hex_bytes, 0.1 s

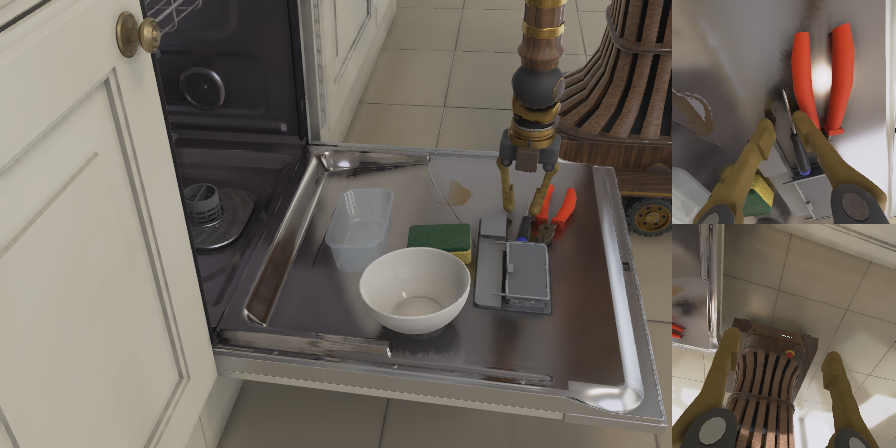R 209 359 1451, 0 100 0, 20 0 98, 100. L 271 661 972, -1 100 0, 95 1 -31, 24. Camera 687, -3 58 82, 100 5 0

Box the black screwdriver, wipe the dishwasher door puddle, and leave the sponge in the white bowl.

8008008008008008000007F9843800800800800C15
